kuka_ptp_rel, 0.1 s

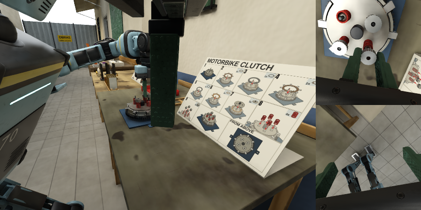R joints 159 65 -90 111 -61 114 -107, 398 -338 253, 0 0 -100, -35 -94 0, 110. L joints 138 47 -93 107 104 -95 159, 489 226 114, -1 0 -100, 99 15 -1, 24. Torso joints 337. Base. Camera 389 -398 307, 21 91 -36, 98 -22 1

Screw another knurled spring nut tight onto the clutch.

L: PTP_REL {A1 -0.13, A2 0.05, A3 -0.05, A4 0.13, A5 -0.12, A6 0.12, A7 0.05}
L: GRIP(10.3)
